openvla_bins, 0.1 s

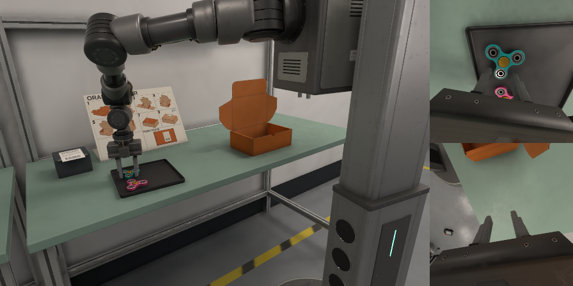R 439 -234 1335, 3 95 32, -54 -25 80, 41. L -310 110 978, 4 95 32, 98 -10 19, 42. Base. Camera 434, -3 -95 -32

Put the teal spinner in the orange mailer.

128 128 128 128 128 128 94 128 129 128 128 128 128 97 128 128 128
